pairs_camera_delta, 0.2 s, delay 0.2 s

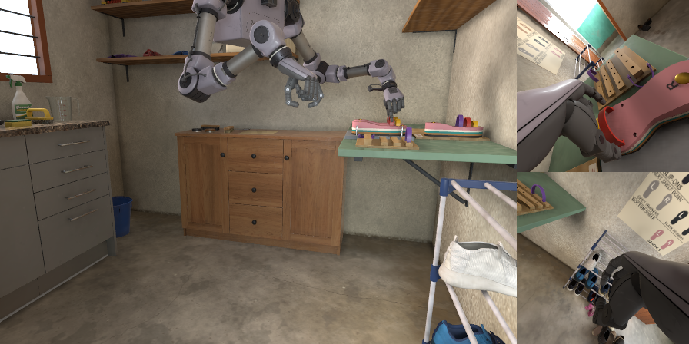R 125 -178 952, 0 98 22, 95 6 -29, 12, tips 15 27 108, 23 65 110, 5 44 74, -11 40 66, -27 38 59. L 598 -241 1524, 16 97 15, 17 -18 97, 54, tips 15 1 124, 25 -93 126, 5 -43 73, -11 -40 65, -27 -37 58. Base. Camera 1049, 0 -98 -22

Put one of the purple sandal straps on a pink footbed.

R: position x=+0 y=+0 z=+0 rotation rx=+0.0 ry=-0.1 rz=-0.1 grip=+1 thumb thumb_x=+0 thumb_y=+0 thumb_z=+0 index index_x=+0 index_y=+0 index_z=+0 middle middle_x=+0 middle_y=+0 middle_z=+0 ring ring_x=+0 ring_y=+0 ring_z=+0 little little_x=+0 little_y=+0 little_z=+0 | L: position x=-4 y=-27 z=-45 rotation rx=+1.0 ry=-0.4 rz=+2.9 grip=-1 thumb thumb_x=+0 thumb_y=+0 thumb_z=+0 index index_x=+1 index_y=+0 index_z=+0 middle middle_x=+0 middle_y=+0 middle_z=+1 ring ring_x=+0 ring_y=+0 ring_z=+0 little little_x=+0 little_y=+0 little_z=+0 | base forward=+0 left=+0 turn_left=+0.0
